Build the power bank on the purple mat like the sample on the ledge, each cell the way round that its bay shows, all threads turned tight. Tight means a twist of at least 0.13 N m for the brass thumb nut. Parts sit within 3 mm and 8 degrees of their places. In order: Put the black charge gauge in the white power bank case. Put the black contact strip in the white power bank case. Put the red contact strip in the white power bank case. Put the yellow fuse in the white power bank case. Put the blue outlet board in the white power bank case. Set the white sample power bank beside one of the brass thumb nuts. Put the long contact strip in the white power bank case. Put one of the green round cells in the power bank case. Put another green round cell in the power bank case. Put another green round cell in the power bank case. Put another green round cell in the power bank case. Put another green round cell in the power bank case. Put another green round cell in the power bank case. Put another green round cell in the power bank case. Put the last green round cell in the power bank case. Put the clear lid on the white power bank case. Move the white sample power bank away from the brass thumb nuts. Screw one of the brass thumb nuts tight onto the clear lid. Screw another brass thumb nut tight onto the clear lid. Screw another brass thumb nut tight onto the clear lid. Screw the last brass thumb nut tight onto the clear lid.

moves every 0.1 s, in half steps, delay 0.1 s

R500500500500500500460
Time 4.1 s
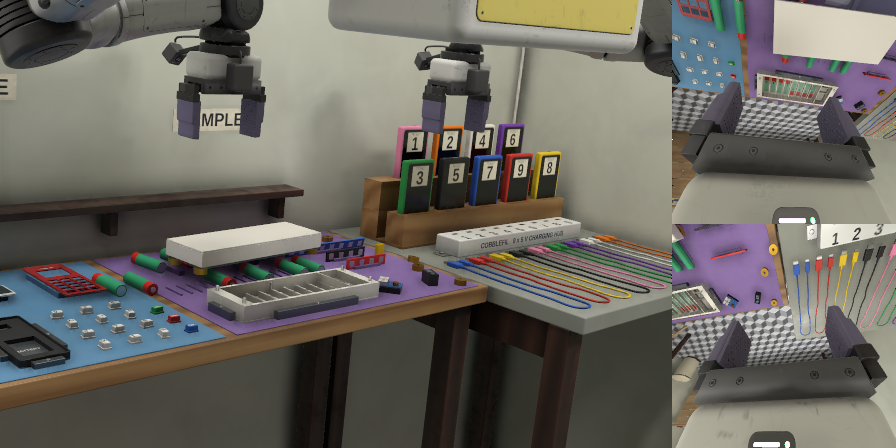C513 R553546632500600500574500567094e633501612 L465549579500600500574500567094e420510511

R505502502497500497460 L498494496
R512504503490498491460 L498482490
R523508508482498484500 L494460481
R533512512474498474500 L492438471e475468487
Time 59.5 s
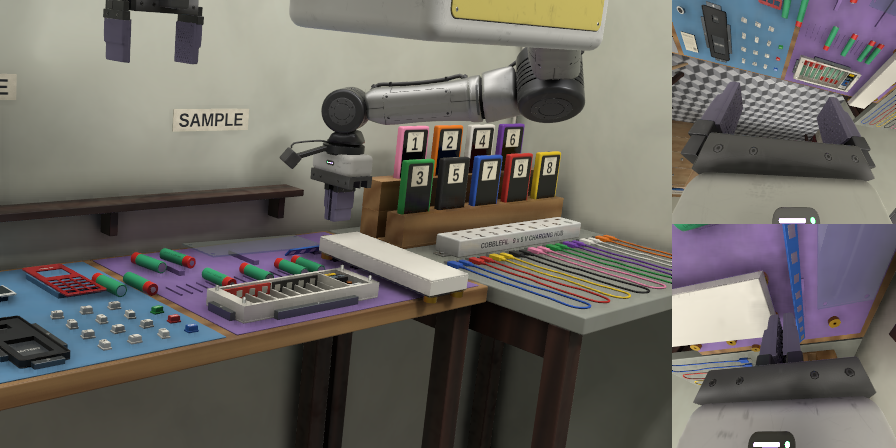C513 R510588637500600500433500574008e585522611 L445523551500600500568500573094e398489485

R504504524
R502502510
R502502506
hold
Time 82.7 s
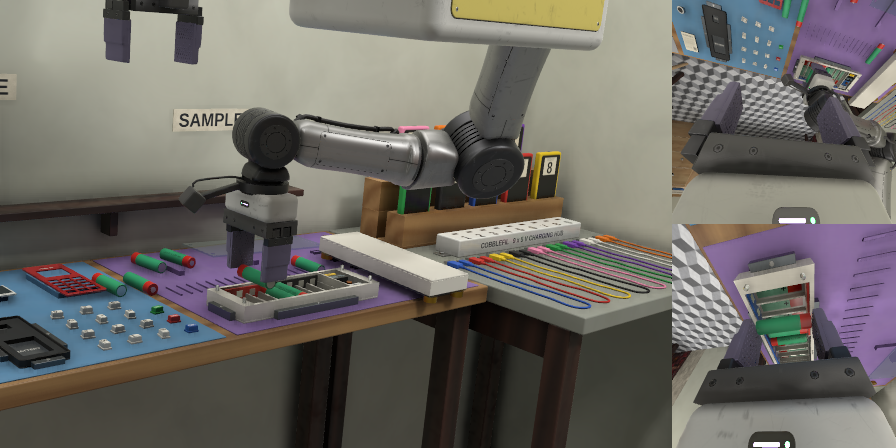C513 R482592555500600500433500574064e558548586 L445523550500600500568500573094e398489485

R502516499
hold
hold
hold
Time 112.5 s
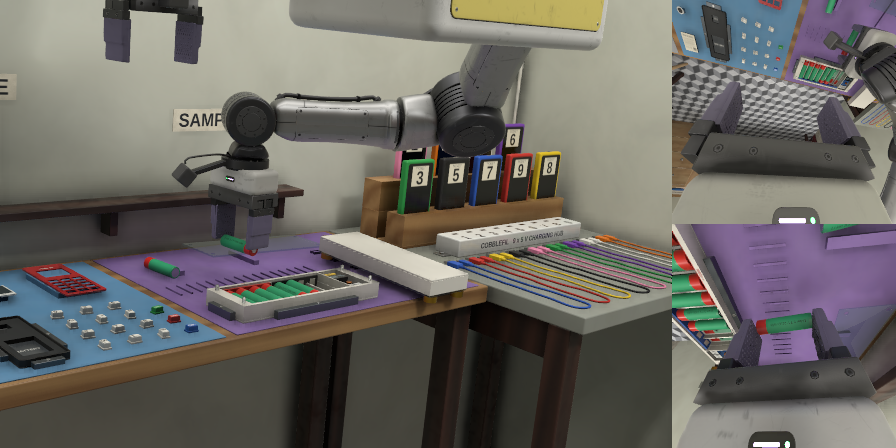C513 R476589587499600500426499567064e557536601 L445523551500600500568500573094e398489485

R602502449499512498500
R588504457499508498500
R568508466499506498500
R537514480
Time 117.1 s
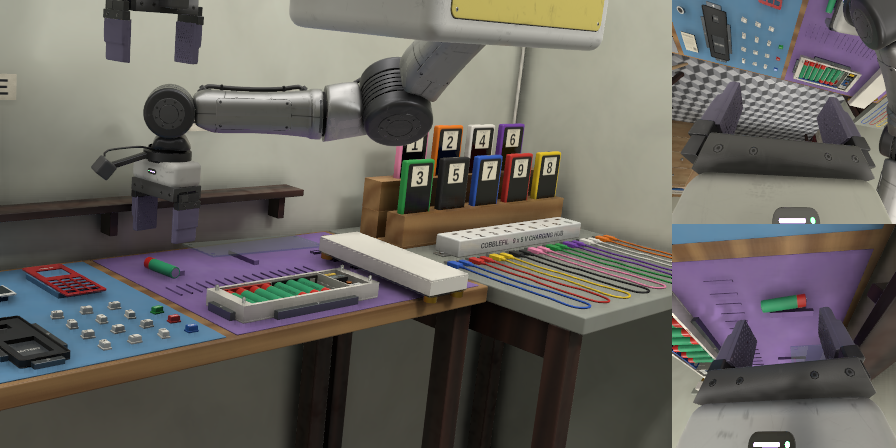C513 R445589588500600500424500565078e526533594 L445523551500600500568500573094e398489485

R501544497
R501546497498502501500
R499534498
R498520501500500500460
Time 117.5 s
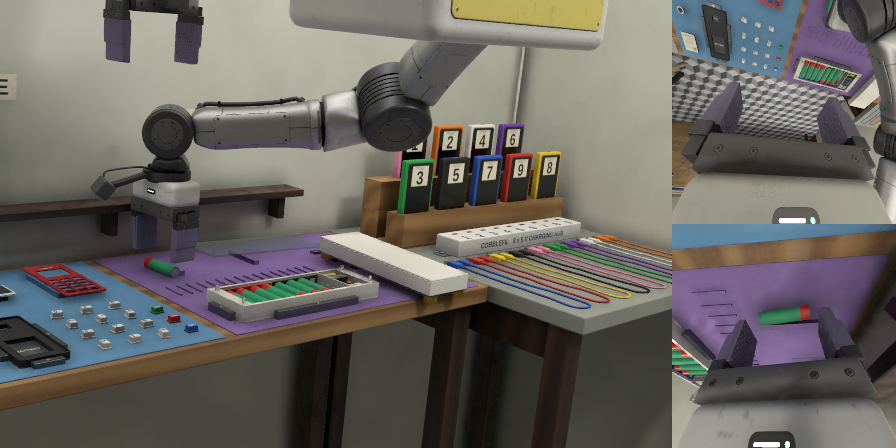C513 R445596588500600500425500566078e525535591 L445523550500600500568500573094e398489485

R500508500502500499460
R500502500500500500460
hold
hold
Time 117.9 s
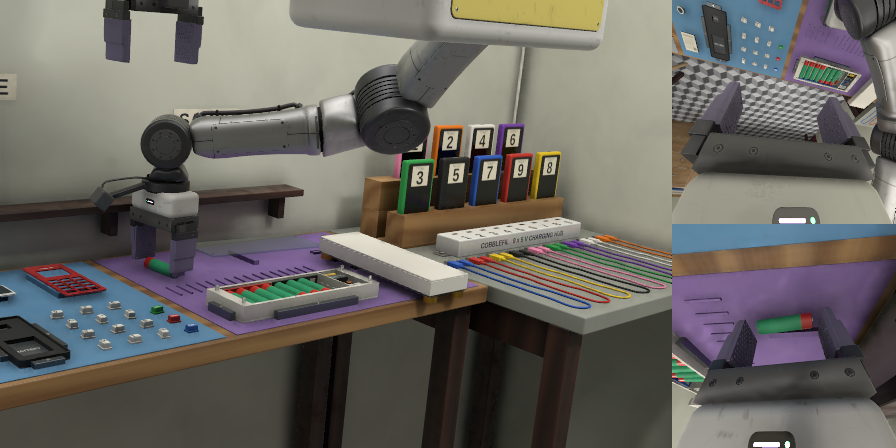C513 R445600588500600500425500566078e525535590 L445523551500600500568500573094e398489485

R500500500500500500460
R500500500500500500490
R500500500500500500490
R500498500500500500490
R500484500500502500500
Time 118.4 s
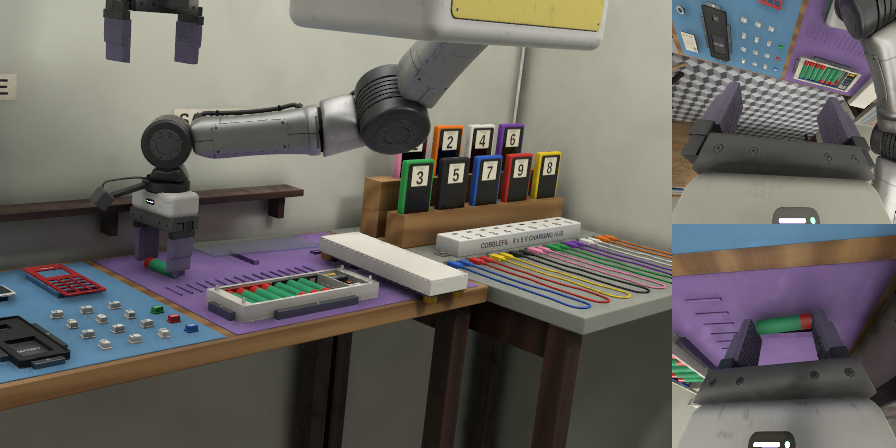C513 R445600588500600499425500566064e525535590 L445523551500600500568500573094e398489485

R504470500500508500500
R522456499500532500500
R541452493500560500500
R559466490499584498500
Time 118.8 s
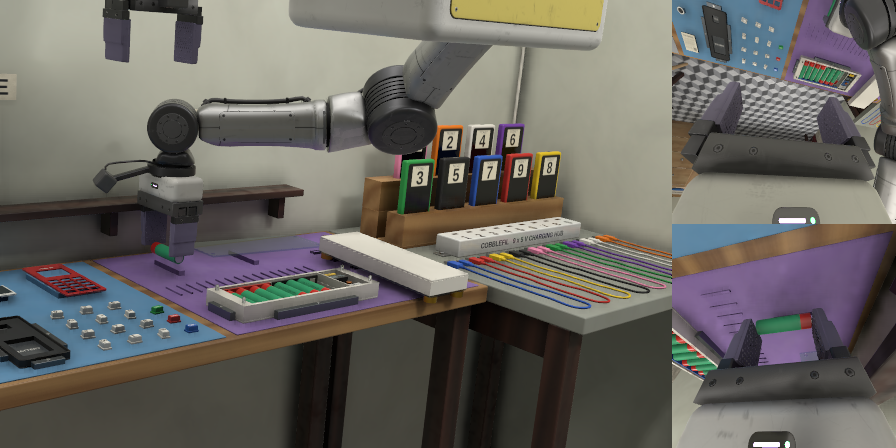C513 R448593588499600500437500578064e528536592 L445523551500600500568500573094e398489485

R567486489499596498500
R567498489499602498500
R569500488500604500500
R568502486500604500500
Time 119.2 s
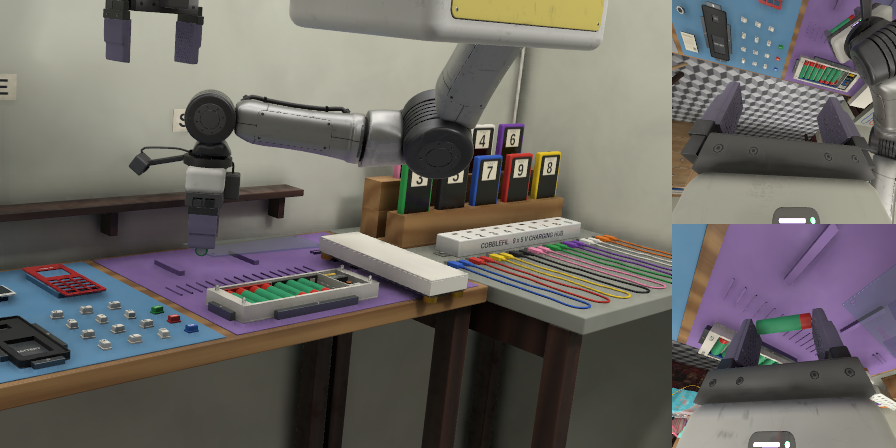C513 R460589586500600500494500600064e542543590 L445523551500600500568500573094e398489485

R569502488499602498500
R567500489499602498500
R565500489500602500500
R567502489500602500500
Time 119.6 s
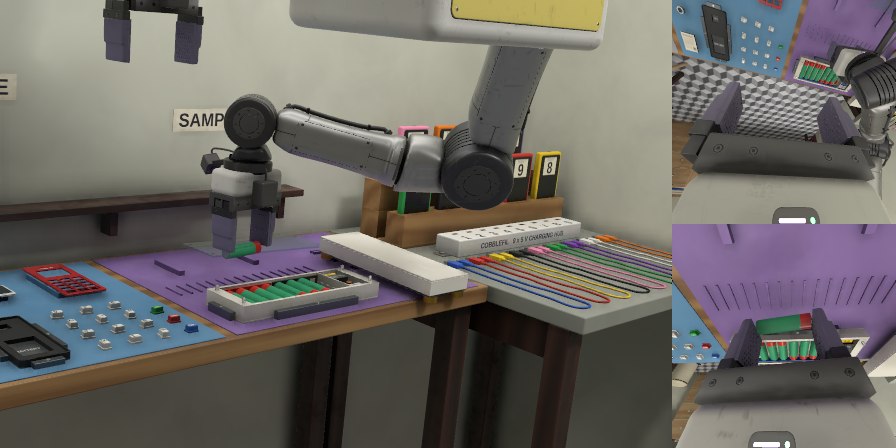C513 R476589583500600499572501569064e556551580 L445523551500600500568500573094e398489485

R567502489499602498500
R567500489501602497500
R565500489501602497500e547520423
R566502487500602500500e545516417
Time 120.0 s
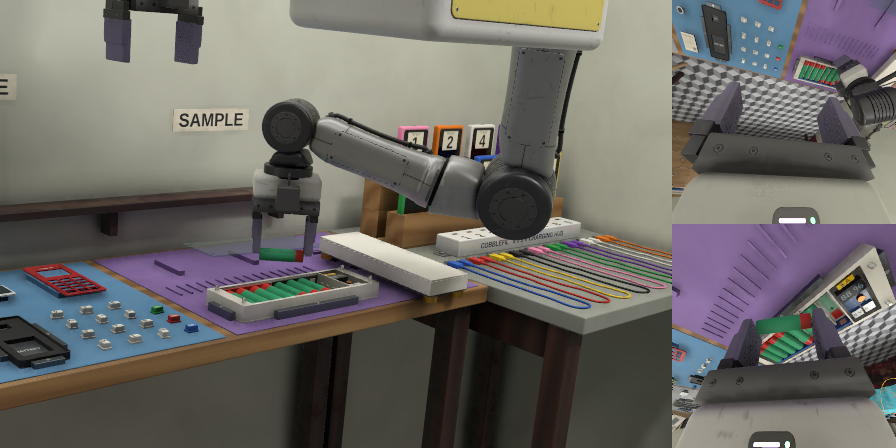C513 R489589581500600500600500509064e568558564 L445523551500600500568500573094e398489485

R565502489500598500500
R559502490500586500500
R546506491501572497500
R526512495501544497500
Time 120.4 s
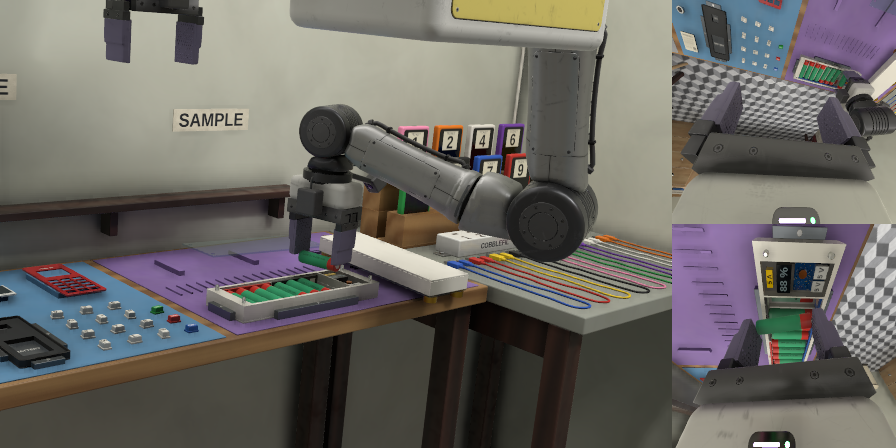C513 R504590578499600499577500436064e576560546 L445523550500600500568500573094e398489485

R510518498500518500500
R503518501
R500516500
R500508500500500500500
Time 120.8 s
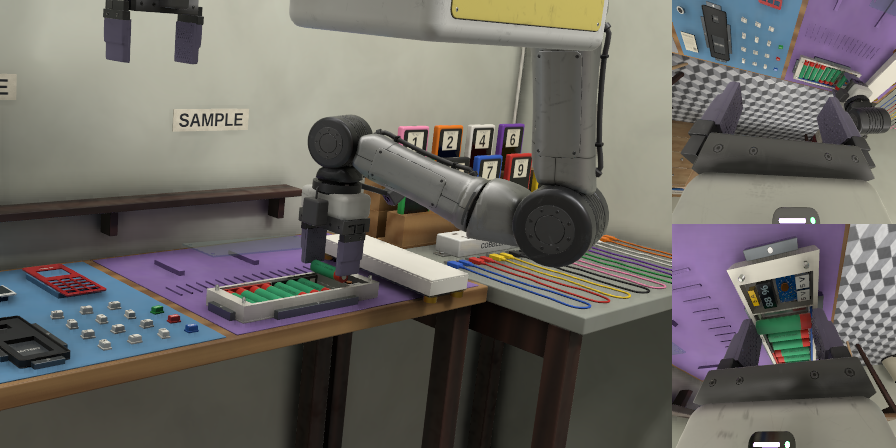C513 R507593577500600500567500426064e578561539 L445523551500600500568500573094e398489485

hold
hold
R497502499
R497506499
R498510501
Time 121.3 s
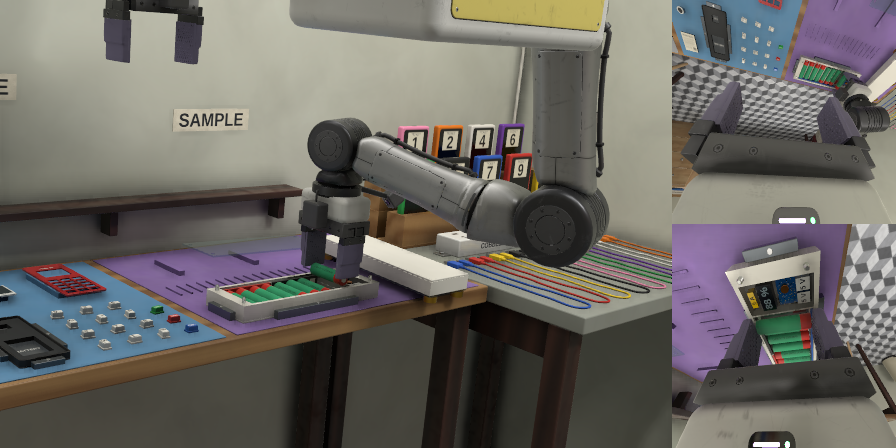C513 R507594577500600500567500426064e578561539 L445523551500600500568500573094e398489485

R500512500
R500512500
R500508500
R500506500500500500510
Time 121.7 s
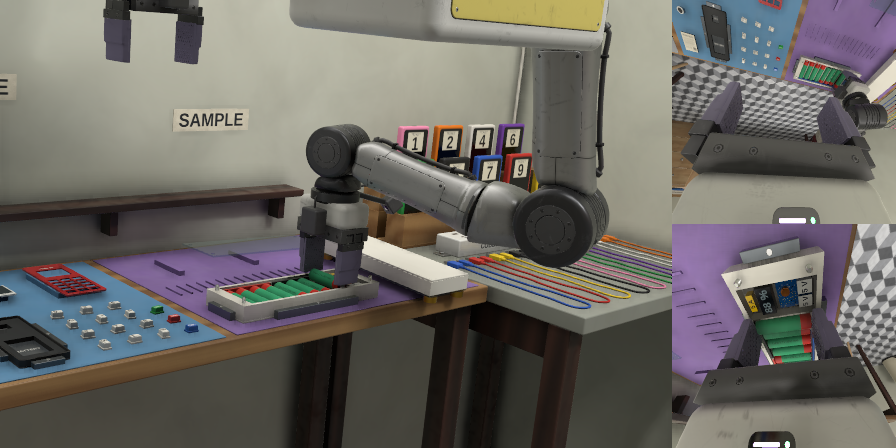C513 R507597577500600500567500426064e578561538 L445523551500600500568500573094e398489485

R500504500500500500507
hold
hold
hold
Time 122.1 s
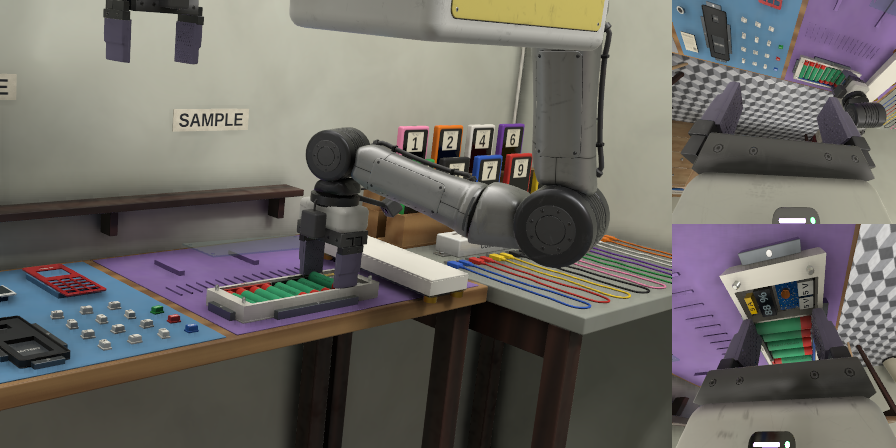C513 R507598577500600500567500426064e578561538 L445523551500600500568500573094e398489485

hold
hold
hold
R500486500e503498507
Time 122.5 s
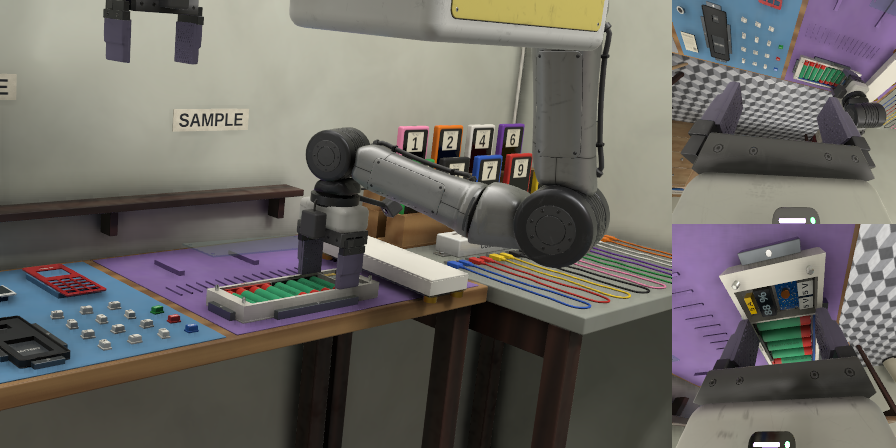C513 R507598577500600500567500426071e578561538 L445523551500600500568500573094e398489485

R500472504500500500518
R504456529497500503500
R509448557494500507500
R515458590491498510500
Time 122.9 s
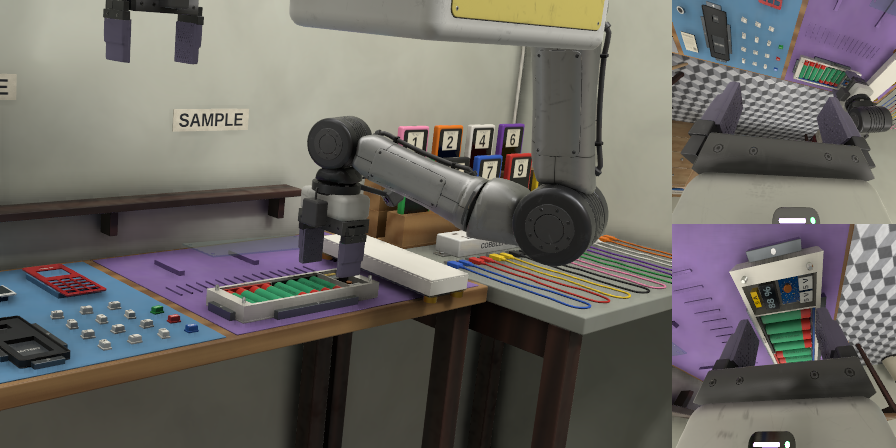C513 R507592579499600499567500426076e578560541 L445523550500600500568500573094e398489485

R517476610490498511500
R519490620488498512500
R519496620487498514500e496486580
R519498620487498514500
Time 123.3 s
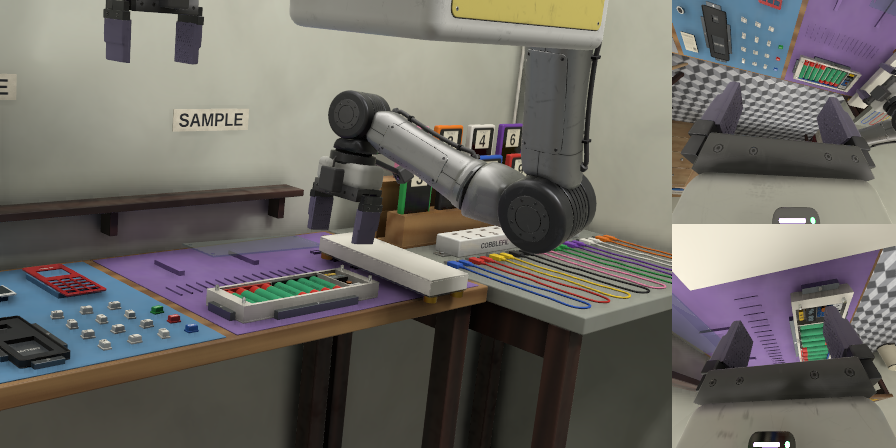C513 R511586601491599491568500427089e576559555 L445523551500600500568500573094e398489485

R519498620488500514500
R517500619488500514500
R515502620488498514500
R501506617485498515500
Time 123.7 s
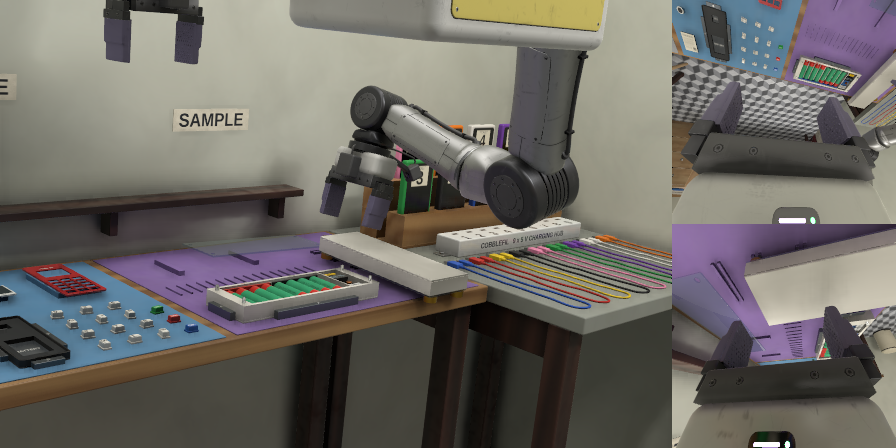C513 R514586624482597482568500427089e573554572 L445523551500600500568500573094e398489485

R481514606484500518500
R455526578484500518500
R440532548486500517500
R438532523488500514500
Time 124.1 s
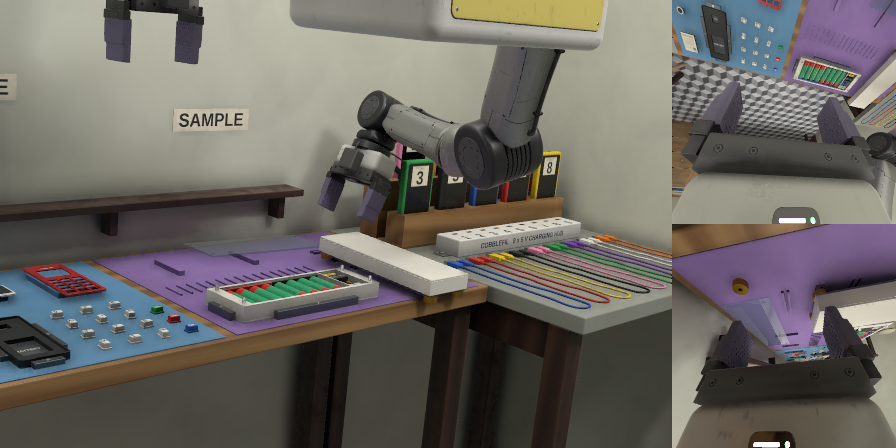C513 R511589650468590469569500428089e562545591 L445523551500600500568500573094e398489485

R448526511491500510500
R466516506493500505500
R482508503
R492504501500500500500
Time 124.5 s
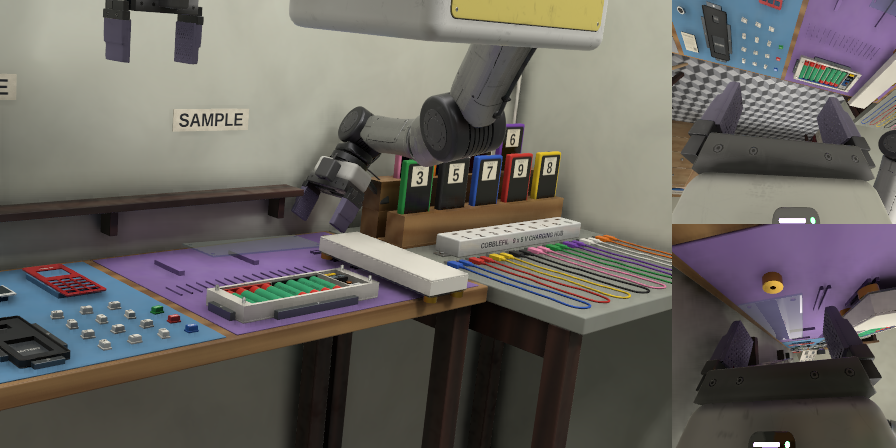C513 R501594654461584462569500428089e551539598 L445523551500600500568500573094e398489485

R497504499
R498502501501500502500
hold
hold
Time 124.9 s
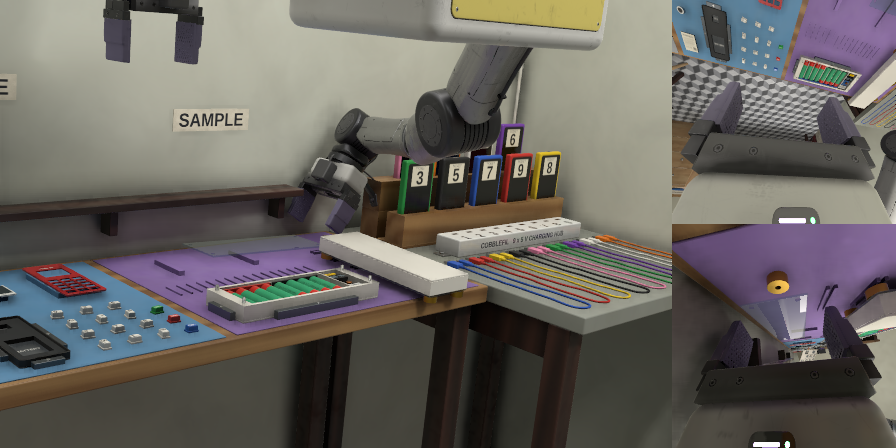C513 R499595654461584462569500428089e550538598 L445523551500600500568500573094e398489485

hold
R493508499
R485516500
R481520497
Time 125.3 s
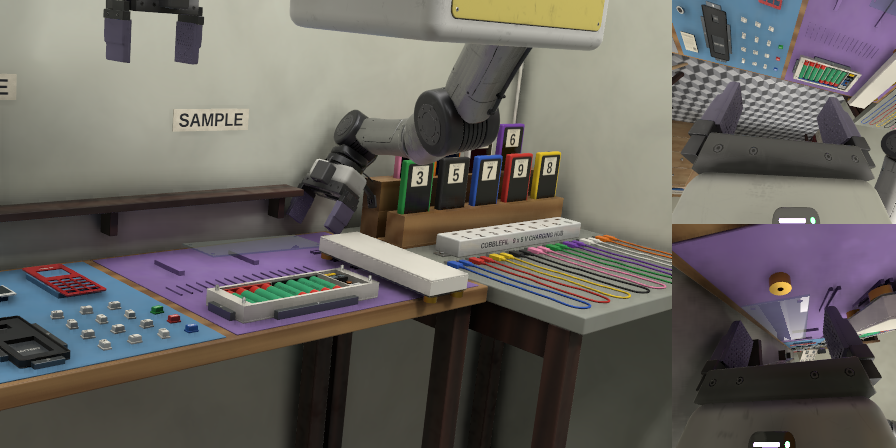C513 R498596654460584462569500428089e549538599 L445523551500600500568500573094e398489485

R483518496
R491518495499500498500
R494514496
R494510496
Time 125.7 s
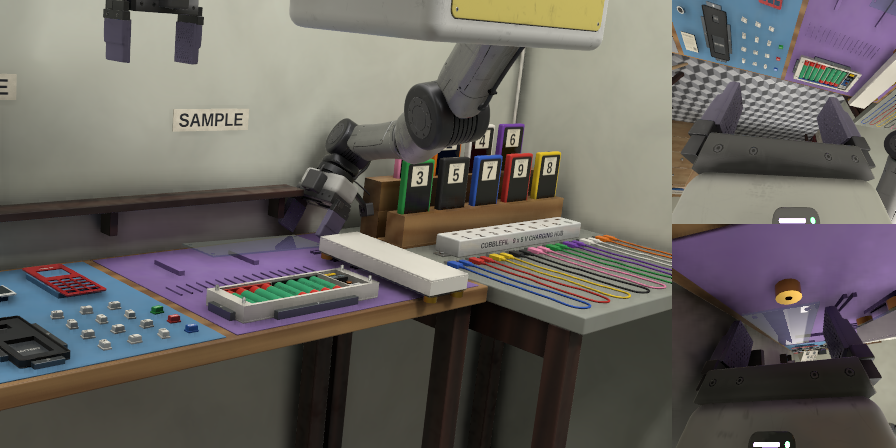C513 R495600653461584462569500428089e546536600 L445523550500600500568500573094e398489485

R496508495
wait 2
R500500500500500500460
R500500500500500500460
R500500500500500500460
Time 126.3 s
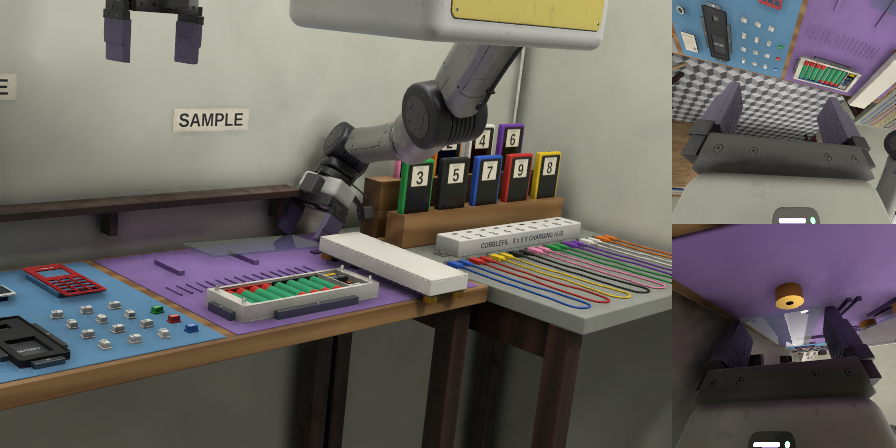C513 R495601653461584462569500428089e545536600 L445523551500600500568500573094e398489485

R500500500500500500460
R500500500500500500490
R500500500500500500490
R500500500500500500490
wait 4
R503496501
R506492504
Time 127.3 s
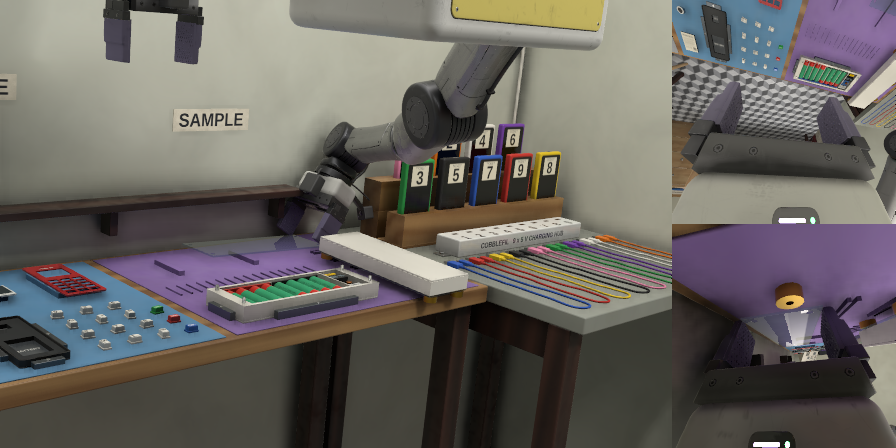C513 R495601653461584462569500428083e545536600 L445523551500600500568500573094e398489485

R514490498500496500500
R521490489498492501500
R524494481498490501500
R525498478500488500500
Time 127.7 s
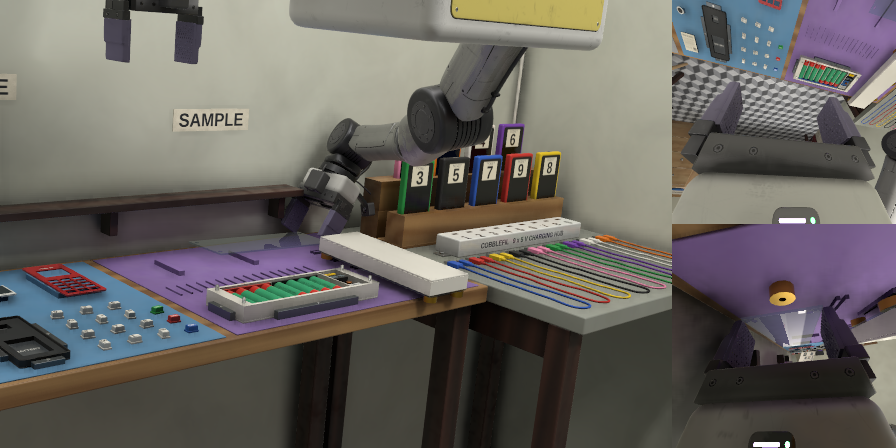C513 R497599652462584461571500430083e547537598 L445523551500600500568500573094e398489485

R525498478500488500500
R523500482498490501500
R516504487498494501500
R507504495
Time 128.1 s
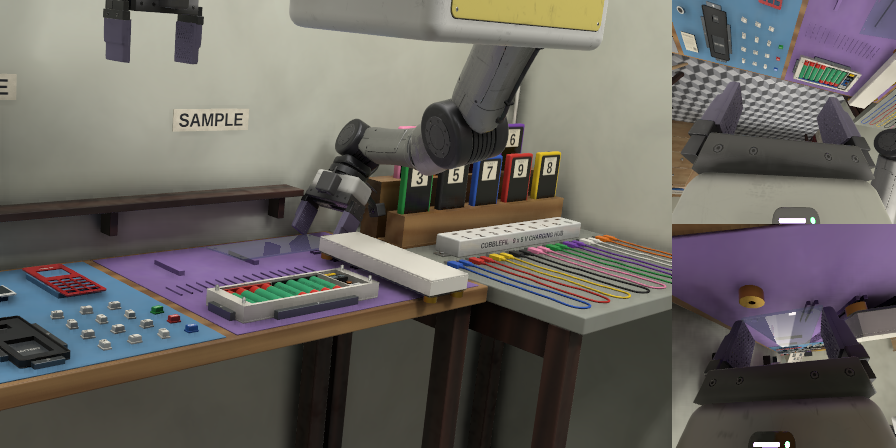C513 R503599647466584458577500436083e553541595 L445523550500600500568500573094e398489485

R501504497
R500502500
hold
hold
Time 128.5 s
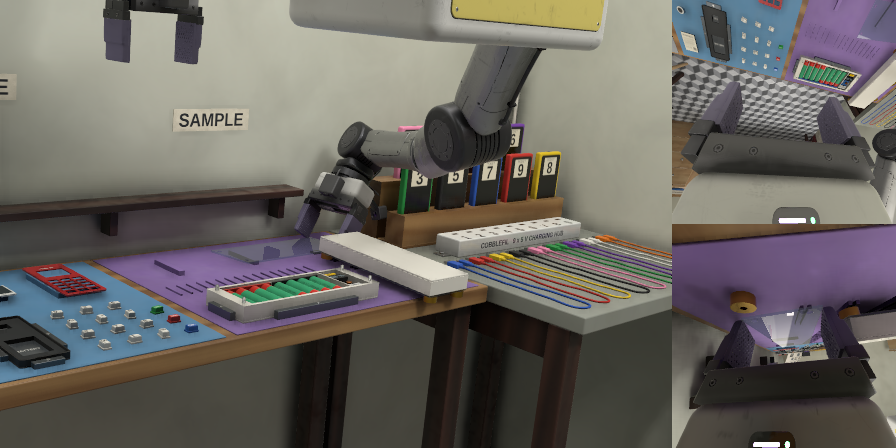C513 R504600646466584457577499437083e553542594 L445523550500600500568500573094e398489485

R500500500500500500510
R500500500500500500506
hold
hold
R503492503502500499500
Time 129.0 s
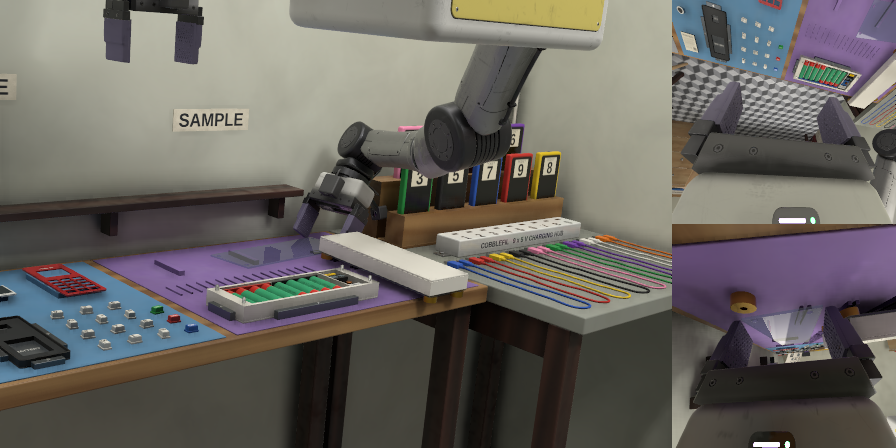C513 R504600646466584458577499437089e553542594 L445523551500600500568500573094e398489485

R507482510504500498500
R517462519507500495500
R527436527511500491500
R529436503515500489500
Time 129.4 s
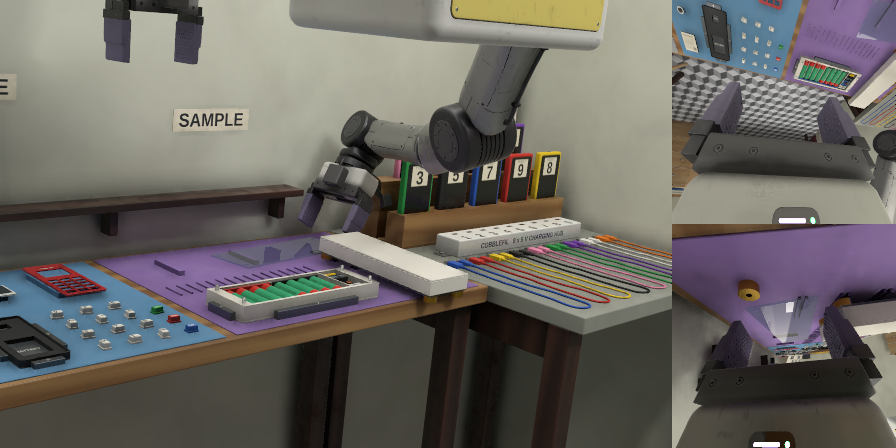C513 R506594649468586461577500437089e555542594 L445523550500600500568500573094e398489485

R525460448515500489500
R507488401514498487500
R471504388517498484500
R435510404521500482505
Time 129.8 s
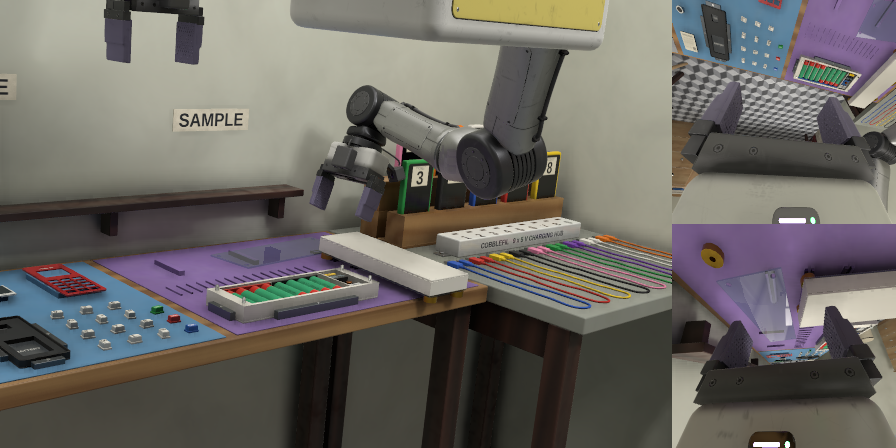C513 R510586637477593472578500437089e565549585 L445523550500600500568500573094e398489485

R409514421523500482500
R405516436523500482500
R411514449521500482500
R423512459518500486500e450500489
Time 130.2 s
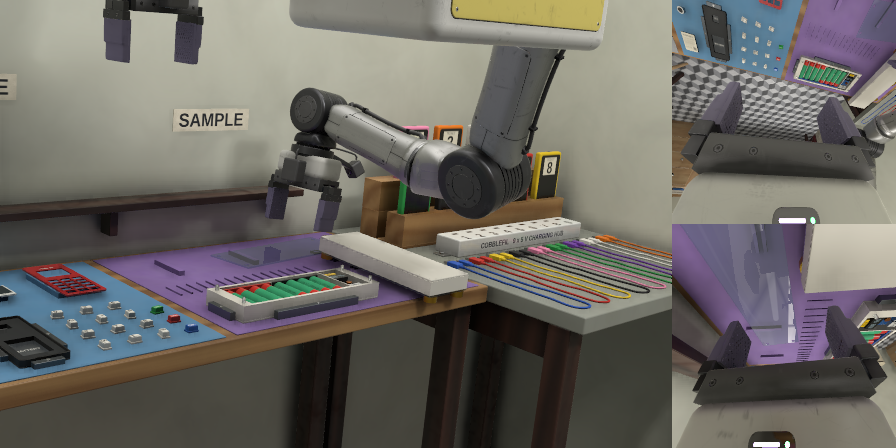C513 R493589623489598486578500437094e558554574 L445523550500600500568500573094e398489485

R441510469513500490500
R457506477510500493500
R474504485507500495500
R485502491
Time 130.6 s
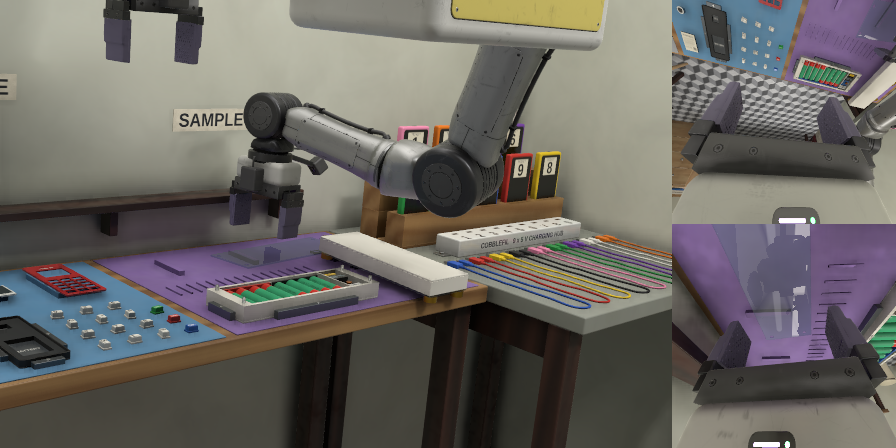C513 R479591615498600498578500437094e548554572 L445523551500600500568500573094e398489485

R495500498
R497500499
hold
hold
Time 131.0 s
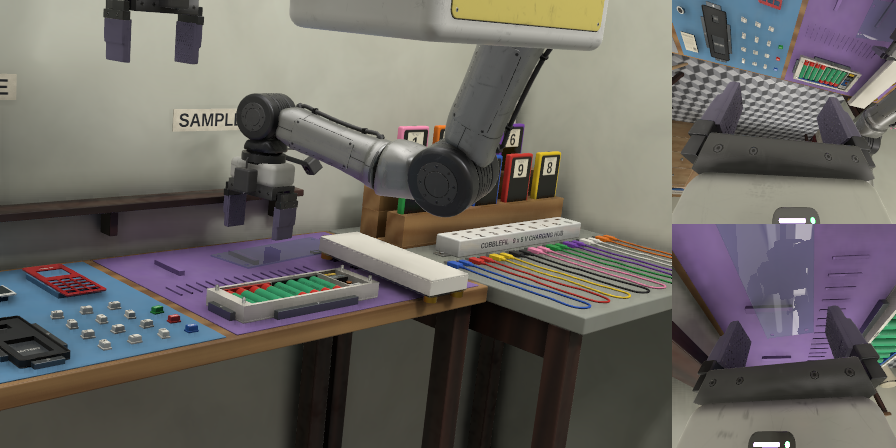C513 R478591614499600498578500437094e547554571 L445523551500600500568500573094e398489485

hold
R510506513502500499500
R523512527
R538520547
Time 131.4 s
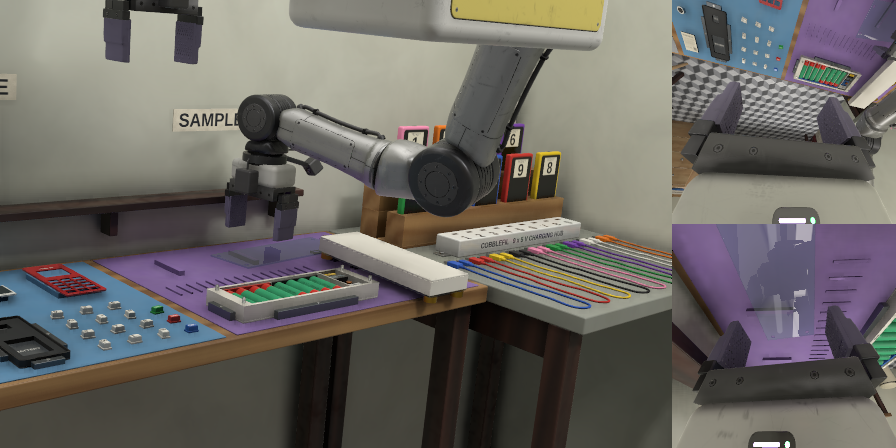C513 R479592616499600499578500437094e547554572 L445523550500600500568500573094e398489485

R546528556
R538536547
R523540529
R509532511
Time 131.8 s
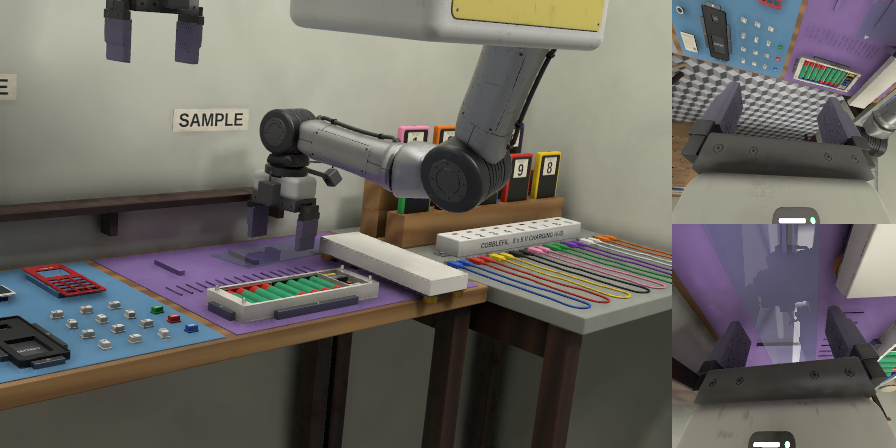C513 R487599626499600499578500437094e552553576 L445523551500600500568500573094e398489485

R502518504
R500508500
hold
hold
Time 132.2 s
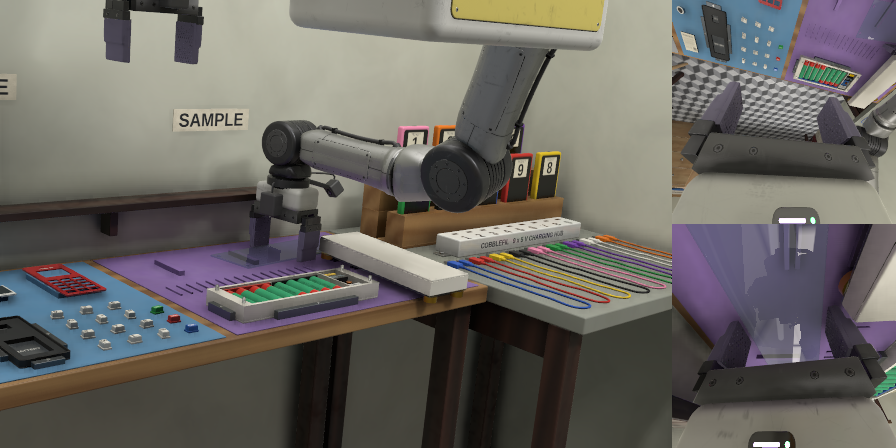C513 R488602627499600499578500437094e552553576 L445523551500600500568500573094e398489485

R500500500500500500460
R500500500500500500460
R500500500500500500460
hold
R500500500500500500460
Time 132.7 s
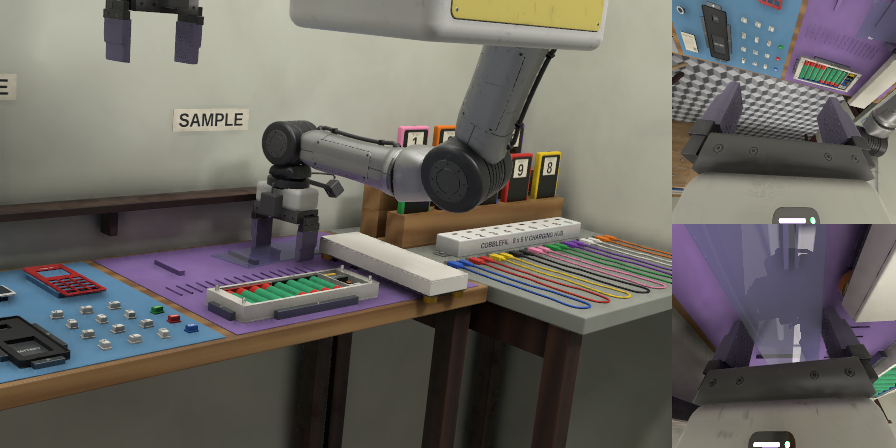C513 R488602627499600499578500437085e552553576 L445523551500600500568500573094e398489485

R500500500500500500490
R500500500500500500490
R500500500500500500490
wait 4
R498486501
R497466497
R493438483
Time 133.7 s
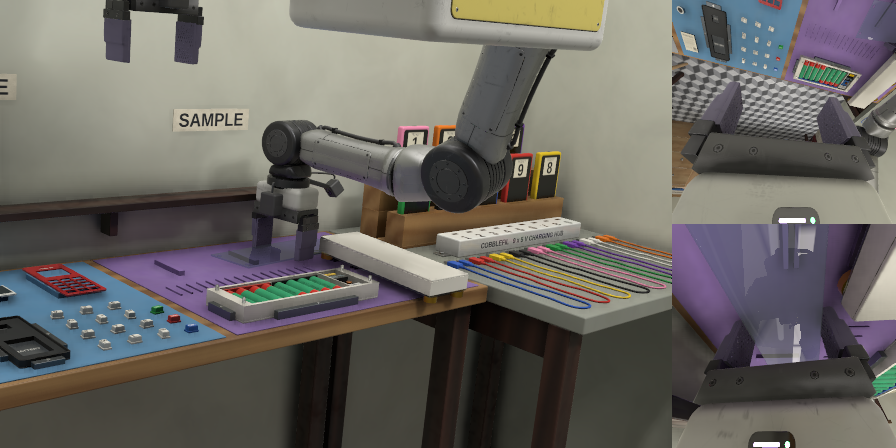C513 R488602627499600499578500437083e552553576 L445523551500600500568500573094e398489485

R490422463500502500500e506504493
R500438424499506498500
R513466388499508498500
R523490366499508498500
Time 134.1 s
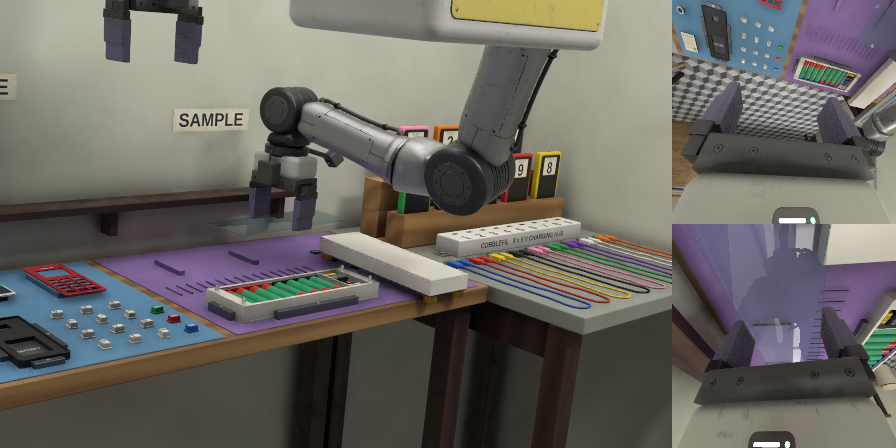C513 R486587619499600500576500435083e554554573 L445523551500600500568500573094e398489485

R526498364499510498500
R526502369500510500500
R526504373500510500500e542514410
R523510381499510498500e539508420
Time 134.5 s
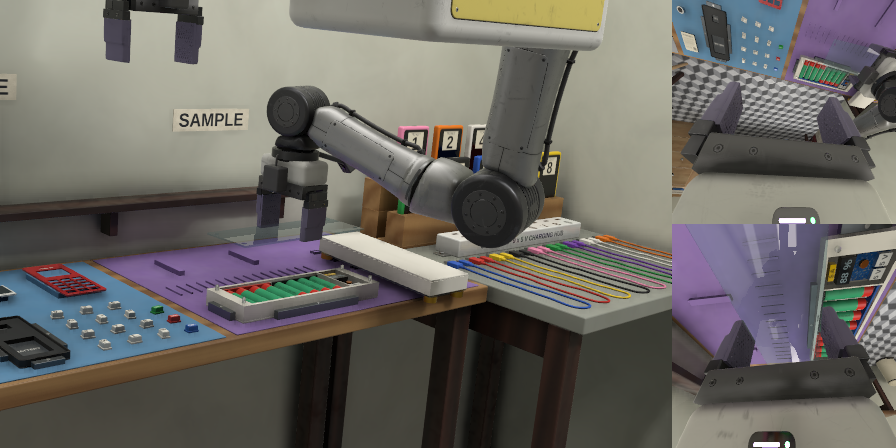C513 R491586590499600500572500430083e562560553 L445523551500600500568500573094e398489485

R519518403499508498500
R511530434
R506538465500502500500
R503532486
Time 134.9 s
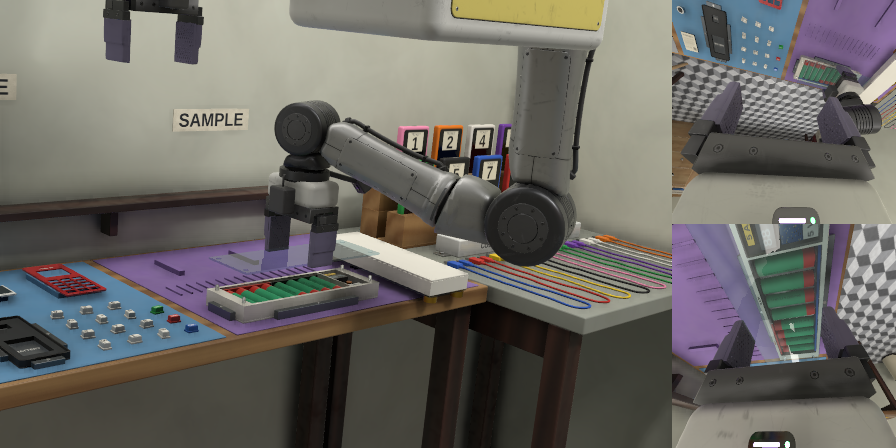C513 R495589569500600500568500426083e569561539 L445523550500600500568500573094e398489485

R500520496
R500510500
hold
hold
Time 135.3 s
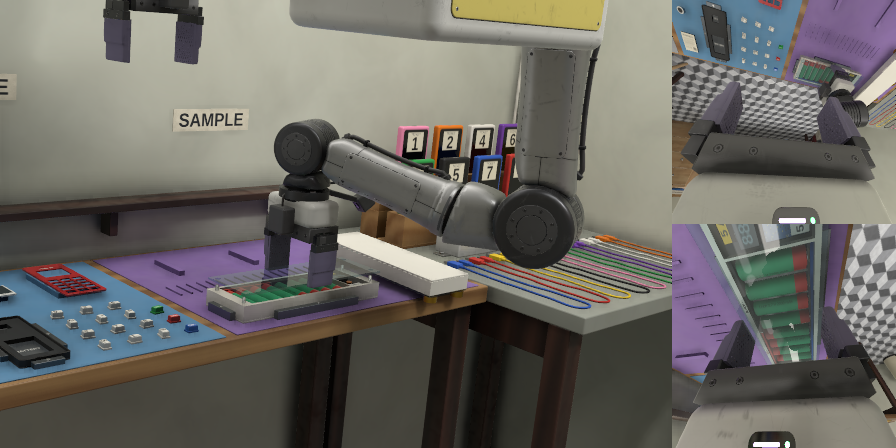C513 R496594567500600500567500426083e570561536 L445523551500600500568500573094e398489485

hold
R500502500
R500508500
R500510500
R500510500
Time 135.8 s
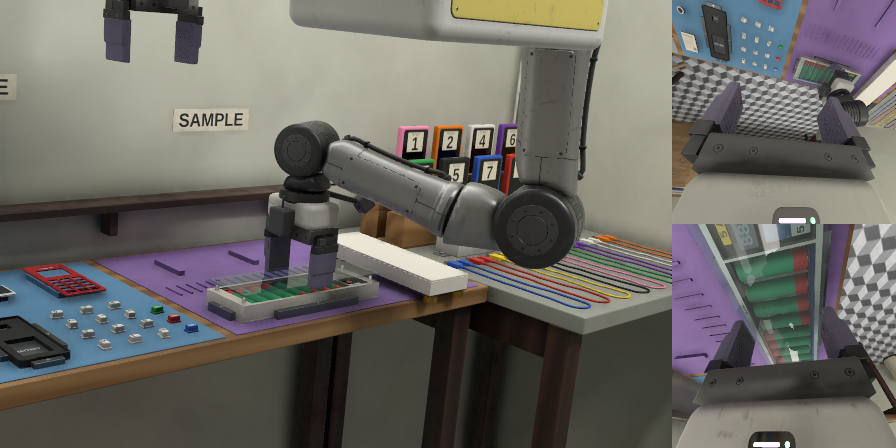C513 R496595567500600500567500426083e570561536 L445523551500600500568500573094e398489485

R500508500
R500506500
hold
hold
